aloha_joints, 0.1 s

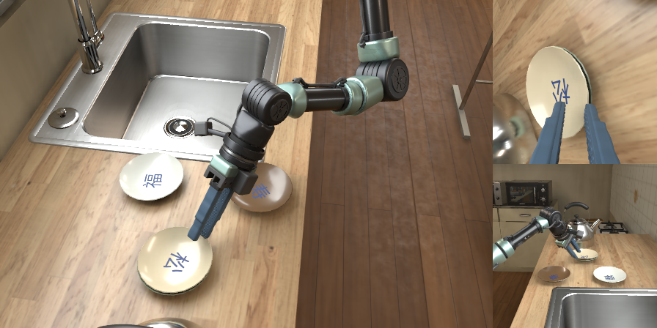R joints -84 32 75 108 -26 -74 -103, 544 188 47, 62 10 -77, -76 -15 -63, 20. Torso joints 683. Camera 749 597 704, -40 -54 -74, -80 59 0
[-1.474, 0.554, 1.313, 1.881, -0.450, -1.296, -1.795, 0.25, 0.683]

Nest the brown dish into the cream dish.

[-1.470, 0.554, 1.312, 1.875, -0.449, -1.290, -1.794, 0.25, 0.683]
